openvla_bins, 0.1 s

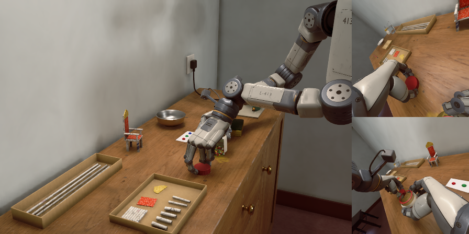R 123 59 1044, 8 65 -76, -100 4 -8, 45, tips 16 15 124, 21 74 126, 4 77 125, -13 74 121, -28 72 109. L 69 134 954, 1 94 33, 80 -20 56, 37, tips 16 -20 124, 23 -71 125, 6 -73 125, -10 -40 59, -21 -39 53. Camera 468, -1 -94 -34

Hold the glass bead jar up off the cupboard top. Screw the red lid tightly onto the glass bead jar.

128 126 127 128 128 128 81 128 128 128 128 128 128 128 128 128 128 128 128 128 128 128 128 123 126 128 128 128 57 128 128 128 128 128 128 128 128 128 128 128 128 128 128 128
